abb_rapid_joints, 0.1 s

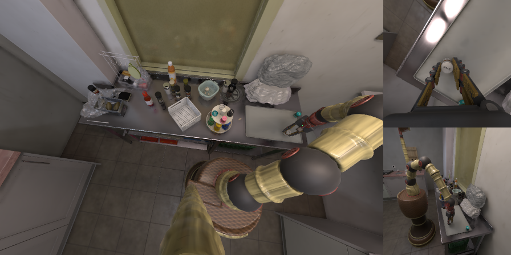R joints 39 32 34 78 0 37 1, 513 -390 52, 0 1 -100, 64 76 0, 31. Torso joints 263. Base. Camera 32 201 928, 34 10 -93, 27 -96 0
MoveAbsJ [39.0,31.6,33.7,78.2,0.2,36.6,0.9], vmax, fine, tool0;
g_MoveTo 31.5;
Set_torso [262.5];
Set_base [0.0,0.0,0.0];

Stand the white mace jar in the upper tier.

MoveAbsJ [37.1,28.8,33.8,80.4,0.2,37.1,2.9], vmax, fine, tool0;
g_MoveTo 25.6;
Set_base [-0.1,0.1,0.0];
